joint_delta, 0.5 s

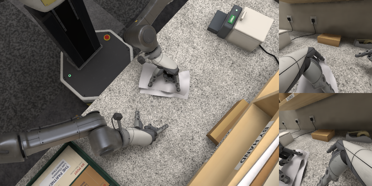R joints 41 59 -74 107 46 -15 74, 588 -128 69, -19 67 -72, 97 23 -4, 74, tips 9 -10 133, 16 112 134, 7 47 80, -11 44 72. L joints 29 28 -73 113 -13 -83 132, 540 8 51, 31 -49 -82, -83 -56 2, 69, tips 9 7 134, 16 -109 135, 7 -47 80, -11 -44 71. Torso joints 851. Camera 623 -233 953, -15 17 -97, 75 66 -1

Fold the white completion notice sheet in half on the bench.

R500500500501500500500499t500500500i500500500m500500500r500500499 L502490488463502516508497t500497501i500502501m500500499r500500499
